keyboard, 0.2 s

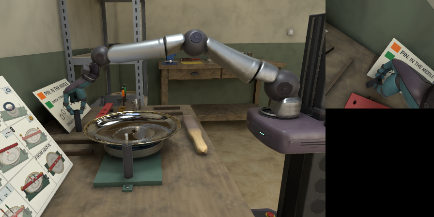R -341 260 878, 0 100 0, -100 0 4, 17, tips 15 29 124, 24 61 126, 6 61 125, -10 40 63, -21 40 56. Base. Camera 1147, 0 28 96, 100 1 0

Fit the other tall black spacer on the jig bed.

> d1 r12 x15 index 0 -1 0 middle 0 -1 -1 ring 0 0 -1 little 0 0 -1
